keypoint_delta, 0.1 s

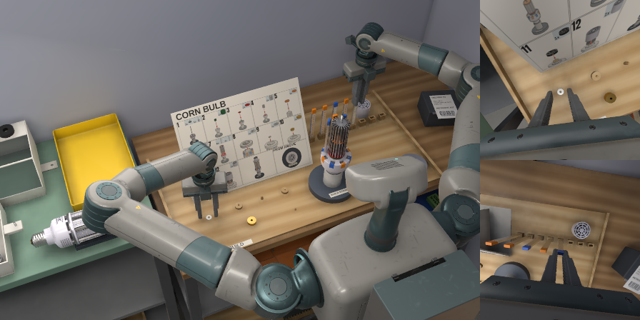R 365 1317 1394, 0 100 0, 93 0 37, 13. L -132 1431 1025, 0 100 0, 99 0 11, 37. Base. Camera 1468, -2 76 65, 100 2 0

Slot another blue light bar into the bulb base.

R501471498505501502496501499 L500500500 B500500500
